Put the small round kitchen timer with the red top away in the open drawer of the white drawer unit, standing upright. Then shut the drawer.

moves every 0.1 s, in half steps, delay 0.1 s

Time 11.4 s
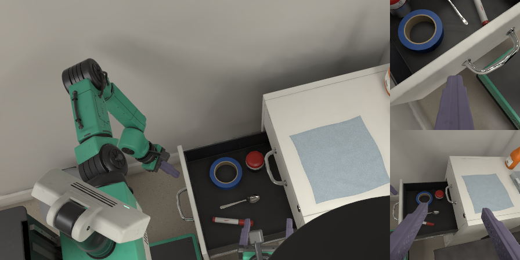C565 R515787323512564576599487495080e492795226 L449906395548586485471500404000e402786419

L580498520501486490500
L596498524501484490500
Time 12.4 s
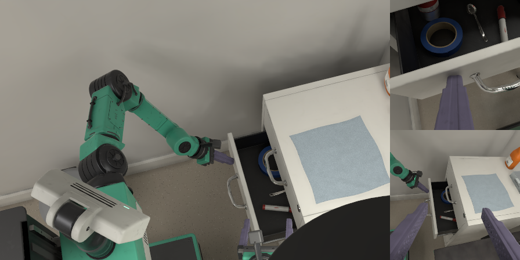C565 R515787323512564576599487495080e492795226 L496906406564577502501501400000e417803419

L590496521501482488500
L584496519501484490500
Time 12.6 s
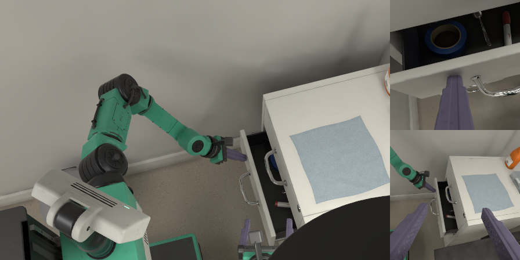C565 R515787323512564576599487495080e492795226 L507906408566575506509501400000e422806418

L565496515499488492500
L547496510500492494500
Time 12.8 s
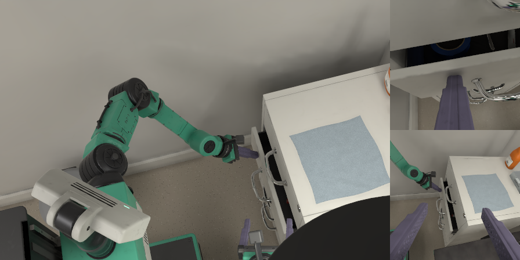C565 R515787323512564576599487495080e492795225 L516906411568572511515501401000e428809416

L533496507
L522496504500498498500
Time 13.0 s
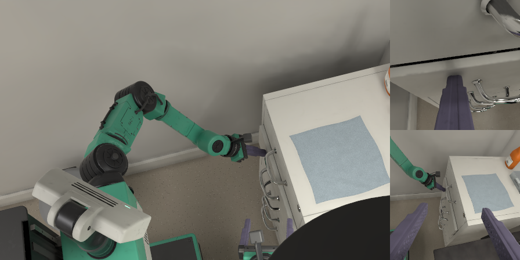C565 R515787323512564576599487495080e492795225 L522906412569571513518500402000e431811415

L510498501
hold
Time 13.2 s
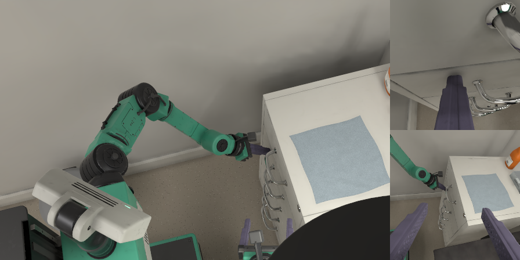C565 R515787323512564576599487495080e492795225 L525905413570570513519500402000e433812414

hold
hold
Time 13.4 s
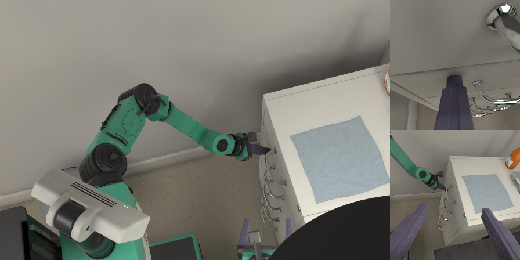C565 R515787323512564576599487495080e492795225 L525905413570570513519500402000e433812414

L486492495500500502500
L465482491500500504540
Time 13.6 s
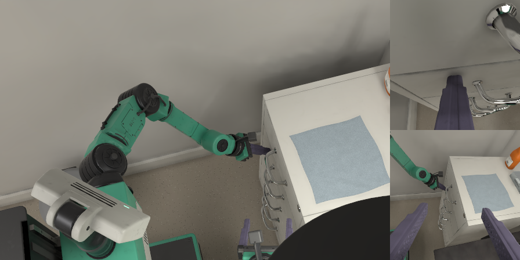C565 R515787323512564576599487495080e492795225 L525905413570570513519500402000e433812414

L437472485498500506540
L418464481498500506540
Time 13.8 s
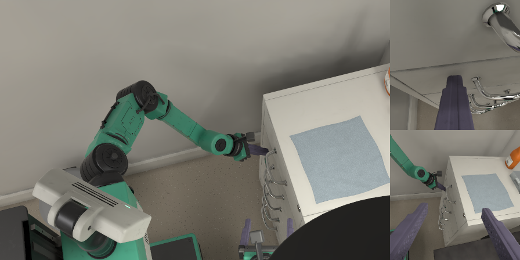C565 R516787323512564576599487495080e492795225 L522904412569572513519500402000e431809416

R496498498 L412462479498500506540
L416464481498502506540
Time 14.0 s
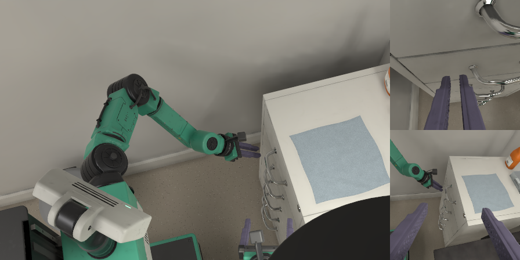C565 R515787323512564576599487495080e492795225 L513900410567573513519500402028e425804419

L436470483498502506540
L457480487
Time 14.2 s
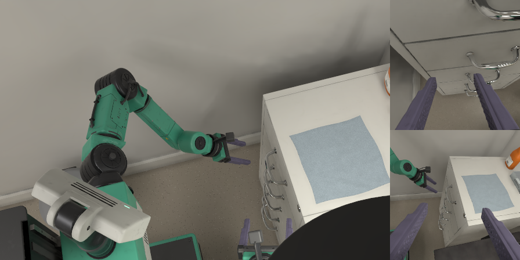C565 R515787323512564576599487495080e492795225 L504896408565575513519500402067e418799420

L477490494500500502500
hold
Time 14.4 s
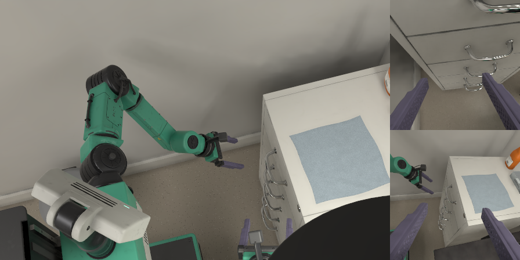C565 R515787323512564576599487495080e492795225 L499894407564576512519500402080e414796420

hold
hold
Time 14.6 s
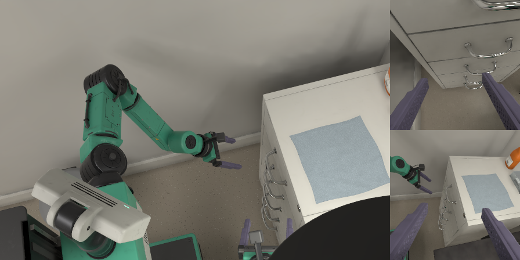C565 R515787323512564576599487495080e492795225 L498893407563576512519500402080e413796420

hold
hold
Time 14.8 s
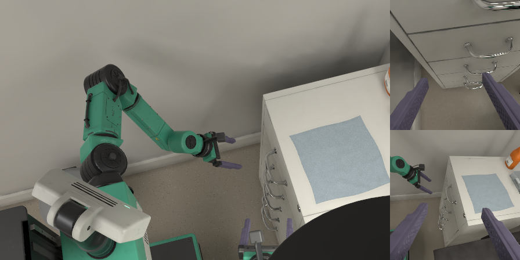C565 R515787323512564576599487495080e492795225 L498893407563576512519500402080e413796420

hold
hold
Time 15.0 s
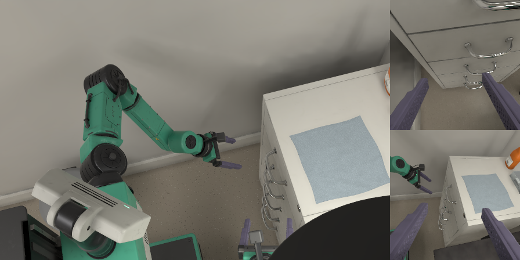C565 R515787323512564576599487495080e492795225 L498893407563576512519500402080e413796420

hold
hold
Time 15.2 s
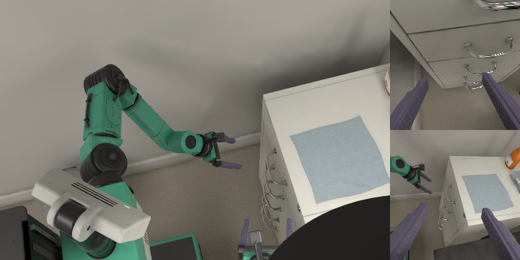C565 R515787323512564576599487495080e492795225 L498893407563576512519500402080e413796420

hold
hold
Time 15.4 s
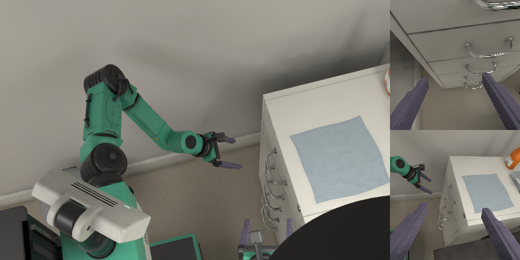C565 R515787323512564576599487495080e492795225 L498893407563576512519500402080e413796420

done
